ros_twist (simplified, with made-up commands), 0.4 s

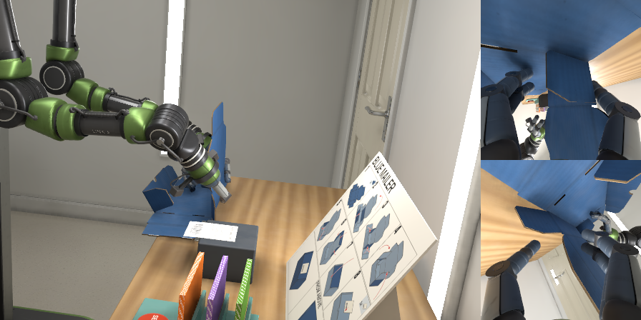R 569 -131 95, 9 78 -62, -82 41 40, 63, tips 0 -41 145, 12 40 147, -12 39 147. L 537 88 38, 39 -62 -68, 91 35 21, 83, tips 0 51 146, 12 -50 147, -12 -49 146. Base. Camera 722 -1307 503, -7 96 -27, 99 10 9

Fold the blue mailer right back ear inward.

right_twist: {linear: {x: -0.030, y: -0.008, z: -0.058}, angular: {x: 0.06, y: 0.27, z: -0.17}}
right_gripper: {position: 0.064}
right_thumb: {thumb_x: 0.000, thumb_y: 0.000, thumb_z: 0.000}
right_index: {index_x: 0.000, index_y: 0.000, index_z: 0.000}
right_middle: {middle_x: 0.000, middle_y: 0.000, middle_z: 0.000}
left_twist: {linear: {x: 0.000, y: 0.000, z: 0.000}, angular: {x: 0.00, y: 0.00, z: 0.00}}
left_gripper: {position: 0.081}
left_thumb: {thumb_x: 0.000, thumb_y: 0.000, thumb_z: 0.000}
left_index: {index_x: 0.000, index_y: 0.000, index_z: -0.003}
left_middle: {middle_x: 0.000, middle_y: 0.000, middle_z: 0.000}
cmd_vel: {linear: {x: 0.000, y: 0.000}, angular: {z: 0.000}}
